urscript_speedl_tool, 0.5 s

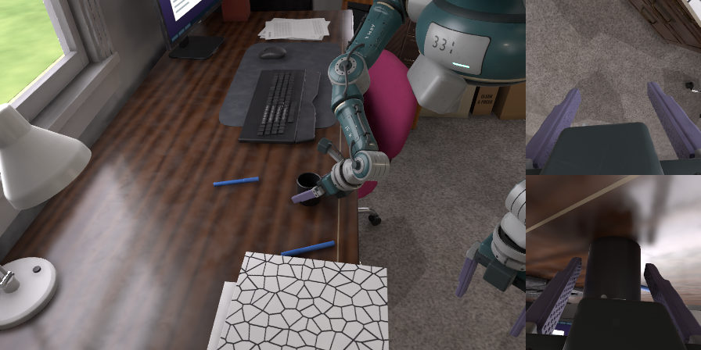R 64 690 757, -50 71 51, -71 0 -70, 75. L 316 608 367, 0 100 0, -62 0 78, 80. Camera 1486, -5 64 77, 100 7 0

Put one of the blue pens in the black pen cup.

speedl(in_tool([-0.015, 0.001, -0.035, -0.01, 0.00, -0.01]), a=5) # right
rq_move(0) # right
speedl(in_tool([0.000, 0.000, 0.000, 0.00, 0.00, 0.00]), a=5) # left
rq_move(0) # left
